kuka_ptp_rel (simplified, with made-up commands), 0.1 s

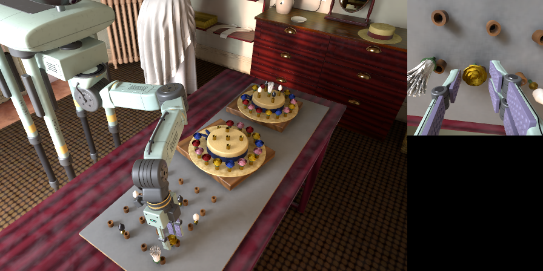R joints -15 101 90 79 -92 -90 -75, 802 -248 867, 16 3 -99, -18 98 0, 39. Torso joints 600. Base. Camera 1152 -604 1639, -44 64 -63, 82 57 1

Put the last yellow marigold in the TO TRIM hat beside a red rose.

PTP_REL {A1 -0.01, A2 -0.05, A3 0.01, A4 0.02, A5 0.05, A6 0.03, A7 -0.01}
